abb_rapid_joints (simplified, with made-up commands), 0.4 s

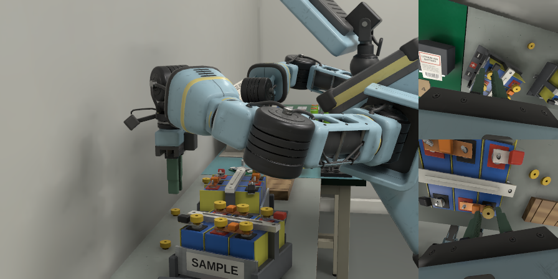R joints 137 24 -97 113 -78 84 55, 424 -55 143, -1 0 -100, 54 -84 -1, 32. L joints 138 73 -89 109 99 -103 48, 456 404 203, 0 0 -100, 18 -98 0, 16. Torso joints 330. Base. Camera -34 1432 511, 37 -91 -18, -93 -37 -2
T_ROB_R: MoveAbsJ [136.8,24.0,-97.3,113.1,-77.8,83.5,55.2], v10, fine, tool0;
T_ROB_R: g_MoveTo 32.2;
T_ROB_L: MoveAbsJ [137.7,72.7,-89.3,108.8,99.4,-102.9,47.7], v10, fine, tool0;
T_ROB_L: g_MoveTo 15.9;
Set_torso [330.1];
Set_base [0.0,0.0,0.0];

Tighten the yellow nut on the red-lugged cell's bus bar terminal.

T_ROB_R: MoveAbsJ [133.8,24.2,-94.1,113.3,-79.8,86.5,7.4], v40, fine, tool0;
Set_base [-0.1,0.0,0.0];
